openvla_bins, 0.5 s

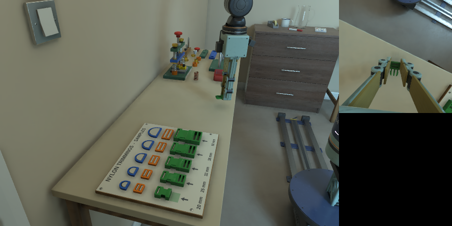R 234 -84 1027, -1 88 48, 3 48 -88, 28. Camera 484, 1 -88 -48

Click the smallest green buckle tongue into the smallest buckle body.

98 166 53 128 139 135 29
